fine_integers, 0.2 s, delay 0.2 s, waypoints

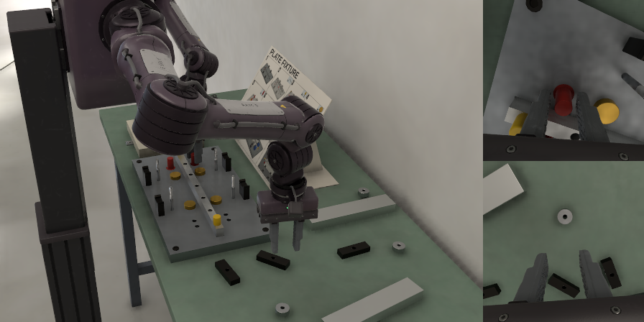R 297 -412 167, 0 0 -100, -99 17 0, 34. L 275 188 49, 0 0 -100, 30 -95 0, 28. Base. Camera -129 -1354 963, 29 81 -50, 94 -33 0
29735,-41205,16651,20264,-23968,-28,3367,27471,18777,4906,-31026,-4797,-58,2762,0,0,0

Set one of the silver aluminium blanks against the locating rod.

29811,-41093,16664,20157,-24054,-48,7367,27452,18779,5073,-31052,-4730,-33,2762,21,6,-1
